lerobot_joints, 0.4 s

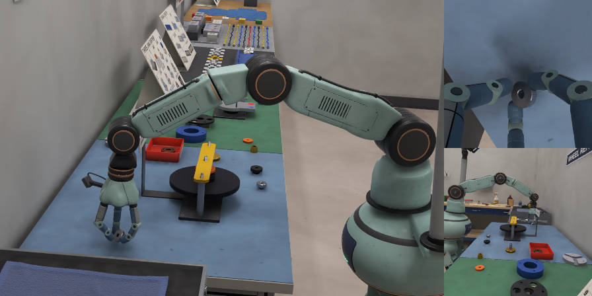R joints -12 57 57 0 57 151, 653 151 895, 5 4 -100, -75 -66 -7, 23, tips 0 -15 143, 20 8 145, -20 8 145. Torso joints 301. Base. Camera 350 1487 1648, 5 -93 -36, -100 -7 6
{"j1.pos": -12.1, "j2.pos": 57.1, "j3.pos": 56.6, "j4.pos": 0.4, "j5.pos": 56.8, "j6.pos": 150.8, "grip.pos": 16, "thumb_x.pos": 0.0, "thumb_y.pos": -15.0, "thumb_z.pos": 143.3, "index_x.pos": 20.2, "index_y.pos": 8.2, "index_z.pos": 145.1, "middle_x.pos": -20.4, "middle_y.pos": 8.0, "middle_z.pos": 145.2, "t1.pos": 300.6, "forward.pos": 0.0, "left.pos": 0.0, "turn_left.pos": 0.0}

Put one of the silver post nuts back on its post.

{"j1.pos": -9.6, "j2.pos": 48.5, "j3.pos": 76.8, "j4.pos": 14.6, "j5.pos": 33.3, "j6.pos": 138.3, "grip.pos": 6, "thumb_x.pos": 0.0, "thumb_y.pos": -14.8, "thumb_z.pos": 142.7, "index_x.pos": 10.6, "index_y.pos": 6.6, "index_z.pos": 141.6, "middle_x.pos": -10.4, "middle_y.pos": 6.5, "middle_z.pos": 141.5, "t1.pos": 300.6, "forward.pos": 0.0, "left.pos": -0.2, "turn_left.pos": 0.0}
